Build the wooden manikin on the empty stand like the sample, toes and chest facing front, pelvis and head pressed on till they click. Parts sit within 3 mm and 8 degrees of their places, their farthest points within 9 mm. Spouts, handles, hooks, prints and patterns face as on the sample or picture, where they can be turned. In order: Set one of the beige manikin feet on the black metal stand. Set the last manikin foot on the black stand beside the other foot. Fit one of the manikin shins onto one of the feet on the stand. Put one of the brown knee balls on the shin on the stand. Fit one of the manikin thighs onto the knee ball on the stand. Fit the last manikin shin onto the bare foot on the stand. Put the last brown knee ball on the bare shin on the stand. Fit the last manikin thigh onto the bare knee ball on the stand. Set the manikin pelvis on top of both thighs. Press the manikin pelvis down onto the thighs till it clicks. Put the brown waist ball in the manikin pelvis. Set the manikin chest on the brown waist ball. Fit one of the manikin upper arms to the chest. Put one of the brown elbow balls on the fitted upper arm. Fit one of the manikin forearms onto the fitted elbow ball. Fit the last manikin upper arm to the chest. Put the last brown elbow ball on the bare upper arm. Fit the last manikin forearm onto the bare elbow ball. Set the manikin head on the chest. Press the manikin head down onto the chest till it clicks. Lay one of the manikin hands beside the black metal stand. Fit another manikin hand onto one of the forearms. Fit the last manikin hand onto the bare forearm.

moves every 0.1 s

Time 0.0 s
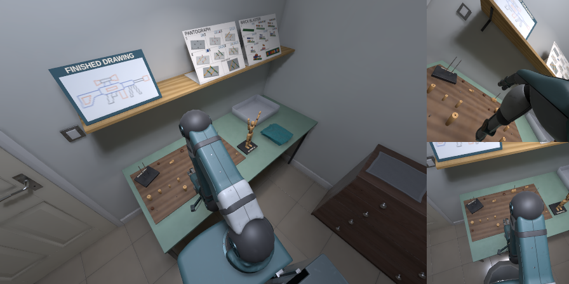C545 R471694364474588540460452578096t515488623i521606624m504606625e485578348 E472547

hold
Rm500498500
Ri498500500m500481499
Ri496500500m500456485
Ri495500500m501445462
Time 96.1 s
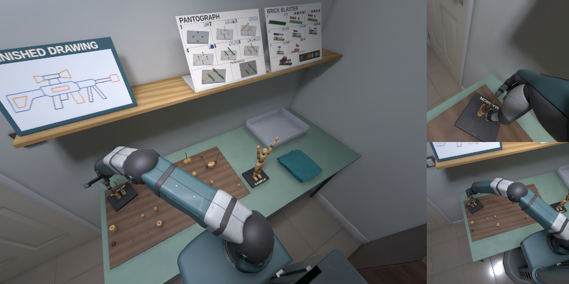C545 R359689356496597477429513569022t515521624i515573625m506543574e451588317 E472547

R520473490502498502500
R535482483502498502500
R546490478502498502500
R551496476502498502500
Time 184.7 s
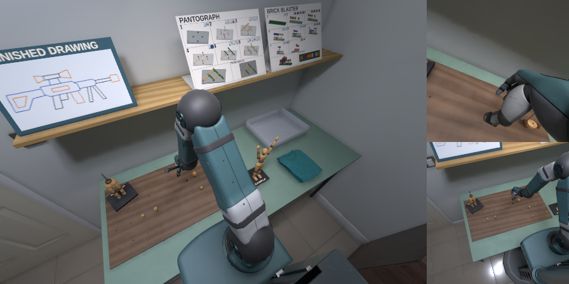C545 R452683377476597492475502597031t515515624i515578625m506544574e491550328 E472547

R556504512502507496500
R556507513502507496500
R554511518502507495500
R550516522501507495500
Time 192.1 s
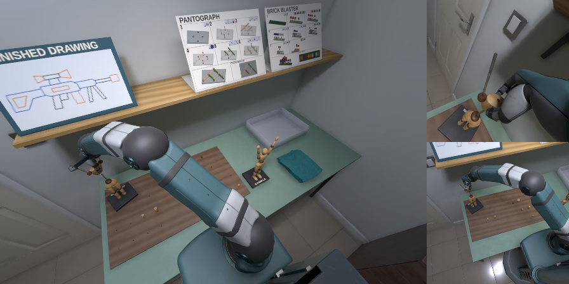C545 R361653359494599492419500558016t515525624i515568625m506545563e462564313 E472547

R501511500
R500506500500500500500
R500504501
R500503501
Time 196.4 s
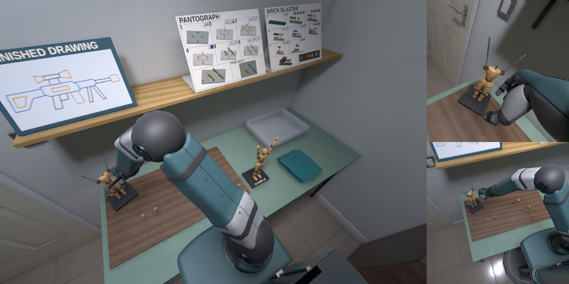C545 R393669347484598486429498570028t515517625i515576625m506543574e473551309 E472547

R539538494497506501500
R534542495497506501500
R530545495498505501500
R527547496498505501500
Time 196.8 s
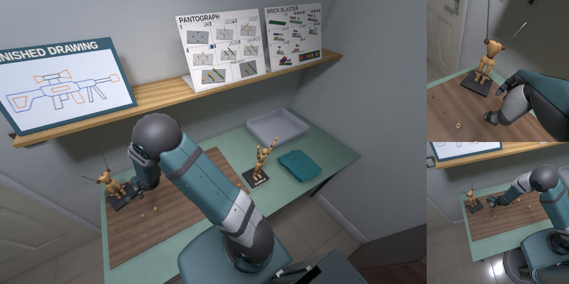C545 R407687344481597485435499576028t515517625i515576625m506543574e470556313 E472547

R525548497498505501500
R525548497499505501500
R524547496499504501500
R523545496499504501500
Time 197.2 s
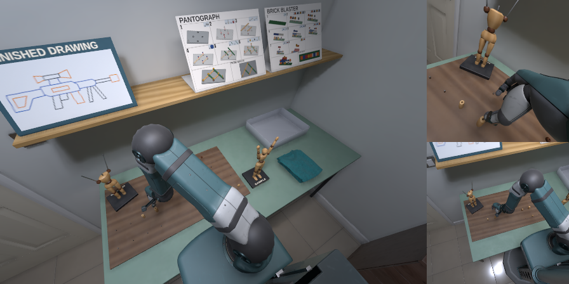C545 R417707342478596484440500580028t515517625i515576625m506543574e462569320 E472547

R521540497499504501500
R517531498499504501500
R511520499
R505509500
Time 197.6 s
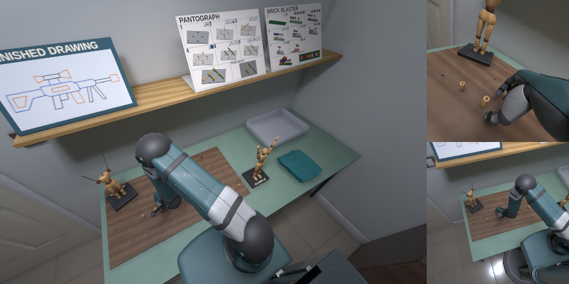C545 R423719341476596483444500583028t515517625i515576625m506543574e458581325 E472547

hold
hold
Rt500506500i500495500
hold
hold
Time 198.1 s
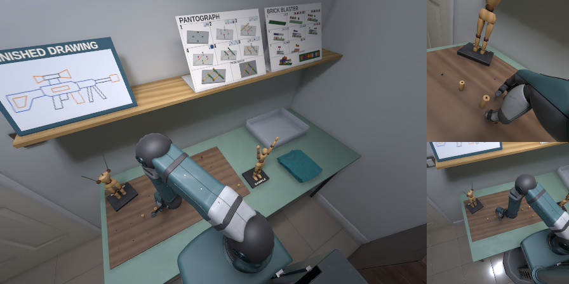C545 R423719341476596484444500583021t515522625i515572625m506543574e458582326 E472547

Rt500501500i500499500
Rt500505499i500496499m500500499
Rt500503500i500497500m499500500
Rt500503499i500497500
Rt500500501m500500501
R499501499t500503500i500498500m501500500
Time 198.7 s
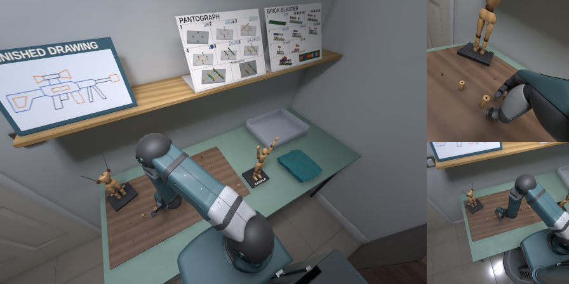C545 R423719341476596484444500583015t515526624i515569625m506543574e458582326 E472547

R496505497500499500500t500499500i500501500m500500501
R492510495500498500500i500501500
R490512493500498500500
R491510494500498501500
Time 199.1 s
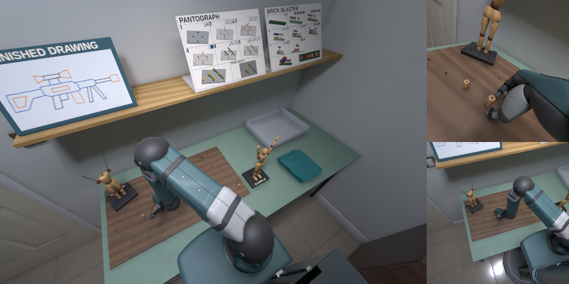C545 R420723340476596483442500581016t515525624i515569625m506543575e456585325 E472547

R495506496i500499500
hold
hold
hold
Rt500504500i500496500
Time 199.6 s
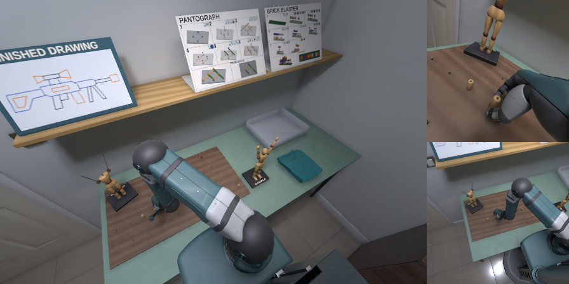C545 R419724339476596483441500581016t515525624i516569625m506543575e455587324 E472547

hold
Rt500504500i500496500
Rt500504500i500496500
Rt500504500i500496500
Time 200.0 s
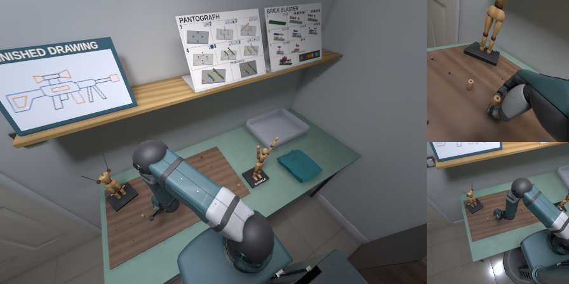C545 R419724339476596483441500581008t515530624i516564625m506543575e455587324 E472547

Ri500496500
Rt500503500i500496500
Rt500499500i500499500
Rt500504499i500496499m500500499
Rt501508497i501493497m500500497
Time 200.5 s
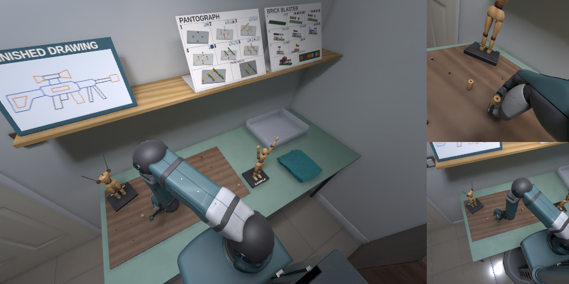C545 R419724339476596483441500581006t515531624i516561626m506543575e455587324 E472547

Rt501511497i501491497
Rm500500497
R500494500m500500497
R500484500i501491497m500500497
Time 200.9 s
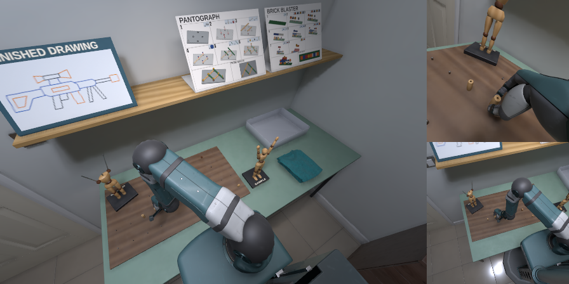C545 R419723338476596483441500581004t516533624i516561625m506544571e455586324 E472547

R496474500501498499500m500500497
R489468500501496499500
R480463501502495498500m500500497
R473458501502493498500
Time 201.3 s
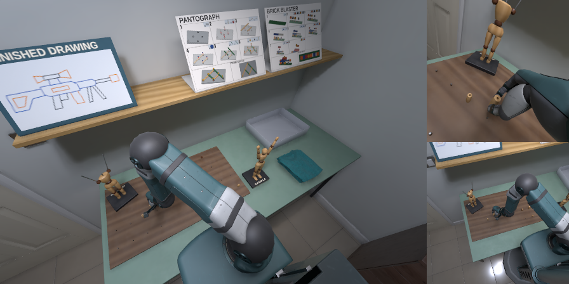C545 R414710339478596483437499578004t516533624i516560625m506544568e459574320 E472547

R468455501503492497500m500500497
R467453500503491497500
R467453500503491498500m500500497
R467454500503492498500
